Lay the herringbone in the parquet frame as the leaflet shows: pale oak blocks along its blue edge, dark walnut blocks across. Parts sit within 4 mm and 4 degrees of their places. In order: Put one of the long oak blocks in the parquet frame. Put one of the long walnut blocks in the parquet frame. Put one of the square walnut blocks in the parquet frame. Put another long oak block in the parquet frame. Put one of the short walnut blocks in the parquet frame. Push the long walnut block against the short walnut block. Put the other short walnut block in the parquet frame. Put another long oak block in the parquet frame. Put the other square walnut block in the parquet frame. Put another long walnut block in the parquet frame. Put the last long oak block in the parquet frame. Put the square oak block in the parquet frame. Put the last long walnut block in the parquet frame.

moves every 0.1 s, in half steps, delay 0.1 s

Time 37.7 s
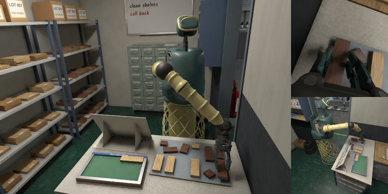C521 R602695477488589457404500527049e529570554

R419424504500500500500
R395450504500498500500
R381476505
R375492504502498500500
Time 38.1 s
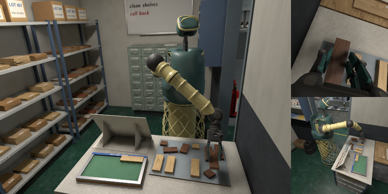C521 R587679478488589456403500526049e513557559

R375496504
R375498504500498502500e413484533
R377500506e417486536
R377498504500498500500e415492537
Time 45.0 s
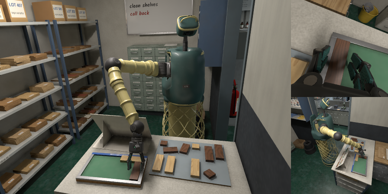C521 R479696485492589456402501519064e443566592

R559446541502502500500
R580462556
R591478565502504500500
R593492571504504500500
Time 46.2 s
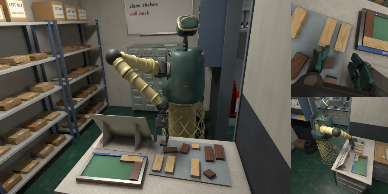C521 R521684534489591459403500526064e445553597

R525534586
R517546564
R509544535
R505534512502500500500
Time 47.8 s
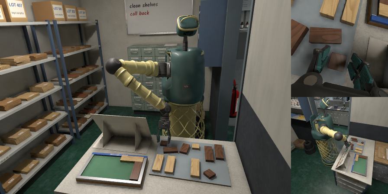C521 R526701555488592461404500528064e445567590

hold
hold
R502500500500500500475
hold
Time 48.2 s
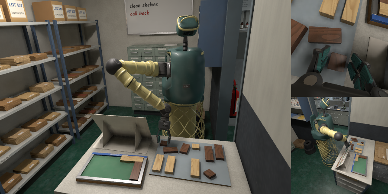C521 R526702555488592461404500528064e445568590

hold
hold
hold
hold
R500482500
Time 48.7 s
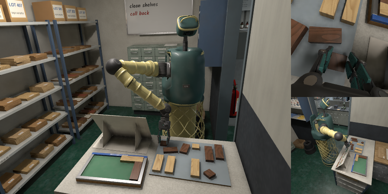C521 R526702555488592461404500528048e445568590

R498462496
R495440488
R490422473500502500500
R478422444502518500500
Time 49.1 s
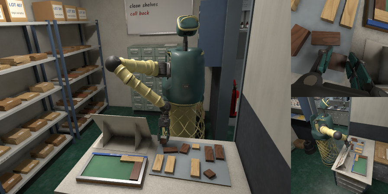C521 R525694553489591461404500528048e444562593

R464434417502536500500
R456460398500548500500
R446484393500552500500
R427496402500554502500
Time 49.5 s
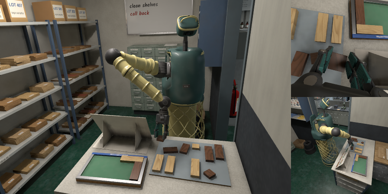C521 R518681537480592466413500550048e445552597

R410498419498556502500
R394500444498556502500
R383500461498554502500
R377500478500554502500
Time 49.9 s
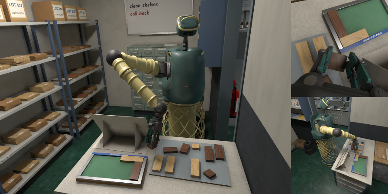C521 R499680519468592477441499581048e446554595

R376498490500556502500
R376498500500556502500
R375500506500554502500
R375506508500554502500
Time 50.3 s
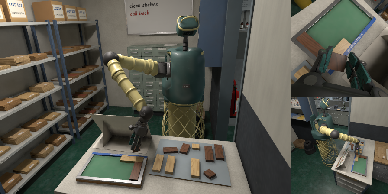C521 R472680515461592492480499598048e439557601

R381514507500552502500
R399530506500536502500
R423544504500520502500e481538507
R458546503
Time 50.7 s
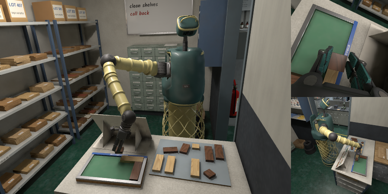C521 R447684516461592507516499599048e433563605

R488538503
R500518500
R504504502
hold
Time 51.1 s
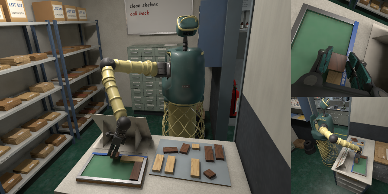C521 R441692517460591508519500598048e432568604

hold
R506508498
R510516497
R508520497
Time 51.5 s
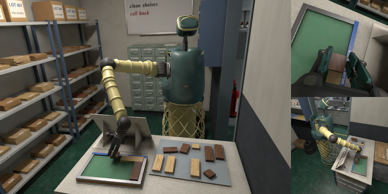C521 R441692517460591508519500598048e432568604

R504520498
R504522502
R504520502
R508512503
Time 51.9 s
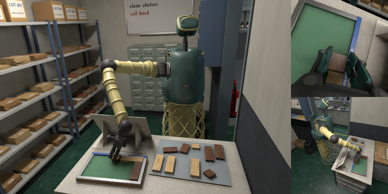C521 R442697517460591508519499598048e433571602

R510504505
R511500509
R511500509
hold
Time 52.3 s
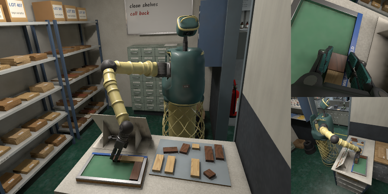C521 R444699518460591508519500598048e434571601

hold
R502498500500500500500
hold
hold
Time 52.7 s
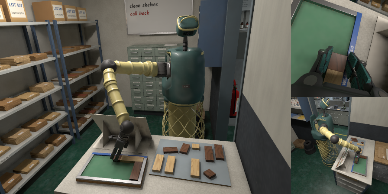C521 R444699518460591508520500598048e434571601

hold
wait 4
R502498500500500500516
hold
hold
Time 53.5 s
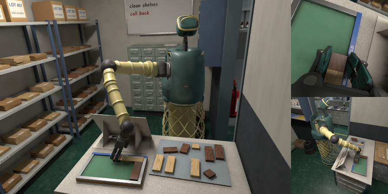C521 R444699518460591508520500598062e434571601

hold
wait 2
R504484502
R510466503500498498500
R526444498
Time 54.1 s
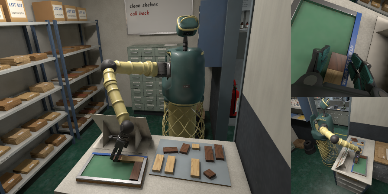C521 R444698518460591508520500598065e434570601

R547432490502496500500
R580440478502480502500
R609460470500462502500
R621478467500454502500
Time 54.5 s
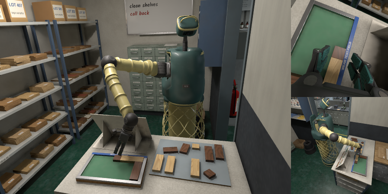C521 R454685515460591505512500599064e436563601

R623492469500454500500
R625500470500454500500
R623500467500452500500
R623500467500452500500e552498454
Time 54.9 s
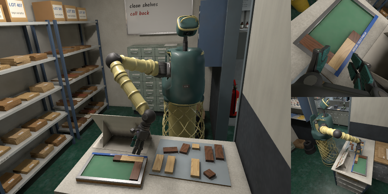C521 R481683509460591490477500597064e447558592

R625498468498454500500e554498456
R625500468498454500500e558498456
R625500468500452500500e560500457
R623500467500452500500e559502459
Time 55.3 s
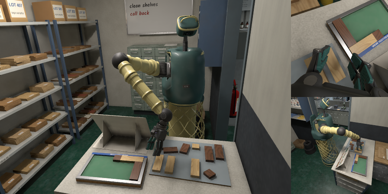C521 R509683501465591477444500583064e460557581

R623498467498454500500e557504462
R623498467496454500500e557506464
R623500467498452500500e561506465
R623506469498452500500
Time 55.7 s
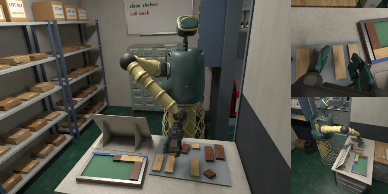C521 R536683494474590465418499558064e474558572

R619516469498456498500
R598534474498470498500
R572550482498484498500
R539550489
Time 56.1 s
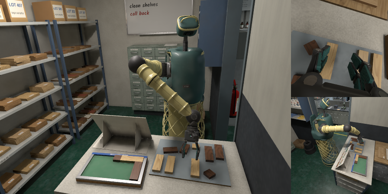C521 R561687488486590459405499530064e488562564

R512538497
R498520500
hold
R500500500500500500500
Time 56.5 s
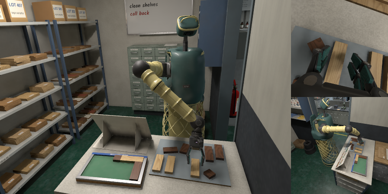C521 R566695487488590458404500528065e493569561

hold
hold
R500506502
R502512502
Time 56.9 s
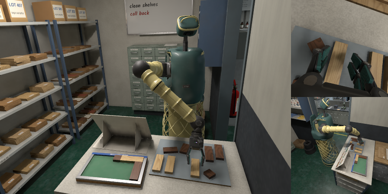C521 R567695487488590458404500528064e493569560

R504518502
R504522502500498502500
R502522502
R502516502
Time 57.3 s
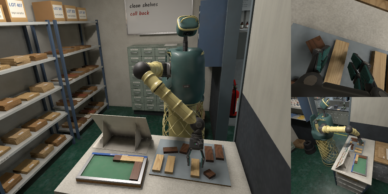C521 R567699487488590458404499527064e494571559

R500510502
R500504500
hold
hold
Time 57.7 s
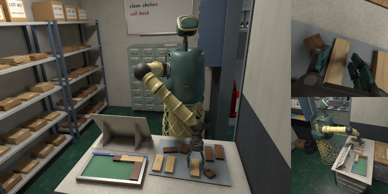C521 R567702487488590458404499527065e495573559

R500500502500500500475
hold
hold
hold
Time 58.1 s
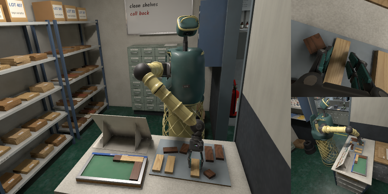C521 R567702488488590458404499527049e495573559

hold
hold
R500484500
R498466500
R490440501
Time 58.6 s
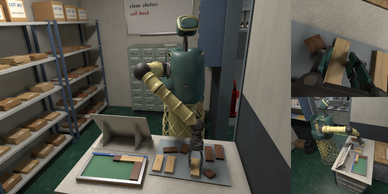C521 R567700487488590458404499527049e494572559

R478422504500502500500
R447418506500514500500
R415428509500528500500
R393454512502540500500
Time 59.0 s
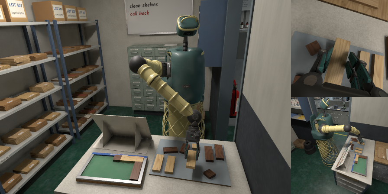C521 R558684488485590458406500534049e488561564

R381478513502548500500
R376494514500550500500
R376498516500550500500
R374500516500550502500
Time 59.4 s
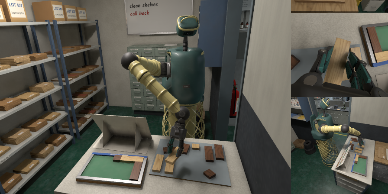C521 R532679491472590466423500564049e475557572

R374500516502552502500
R374500516502552502500
R376500514500550502500
R376500516500550502500
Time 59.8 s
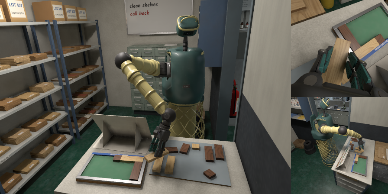C521 R505679494461590479452500588049e463557579

R374500516500552500500
R374500516500552500500
R376500516500550502500
R380506517500548502500
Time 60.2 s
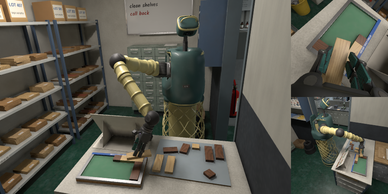C521 R477679498457590495489500599049e453559586

R384516515500546502500
R405534511500532502500
R431548509500516502500
R463546505
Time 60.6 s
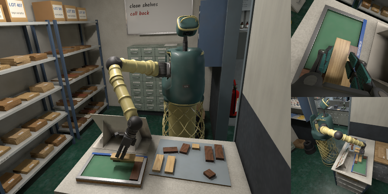C521 R454684501457590508518500598049e446564590

R488534501500500500500
R500516500
hold
hold
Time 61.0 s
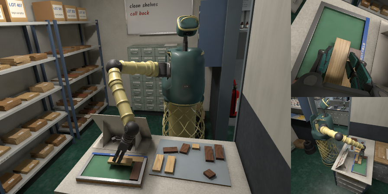C521 R451691501457590509519500598049e445569589

hold
hold
R504498500
hold
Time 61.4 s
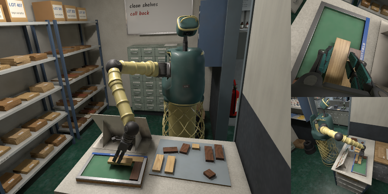C521 R451691501457590509519500598049e445569589

hold
R502498500
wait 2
R506506502
R510516507
R508522505
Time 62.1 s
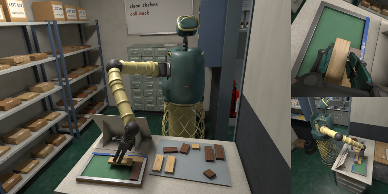C521 R452692501457590509519500598049e446569589

R504520502
R502514500
R504510502
R508504505
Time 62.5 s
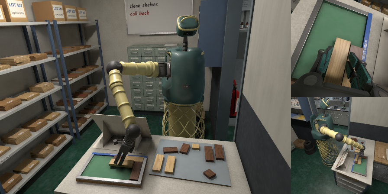C521 R452696502457590509519500598049e446572588

R510502507
R511500507
R511498507
R508498505
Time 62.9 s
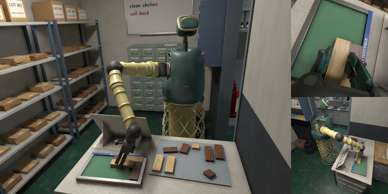C521 R454697503456590509519500598049e446572587

hold
hold
R502496500500500500500
hold
hold
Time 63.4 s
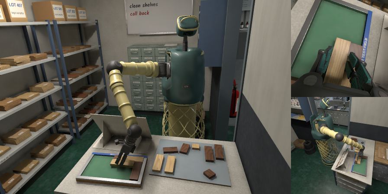C521 R454697503456589508519501598049e446571587

hold
R502498500
hold
hold
hold
